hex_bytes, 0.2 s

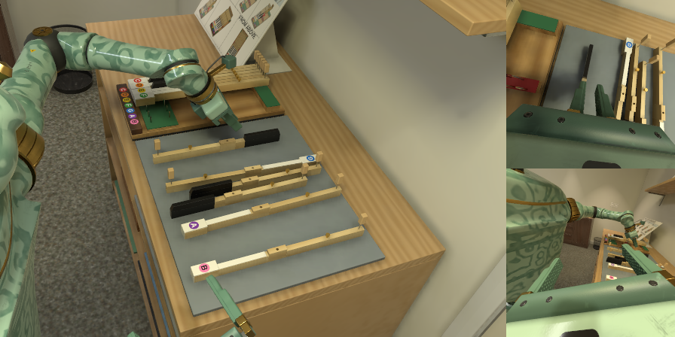R -42 573 318, -52 7 85, 78 -38 50, 110. L 26 708 895, 56 79 23, 37 0 -93, 18. Base. Camera 814, 7 69 72, 99 -10 0

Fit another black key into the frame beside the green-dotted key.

800800800800800800000806A498287F97F5805D5B800800800
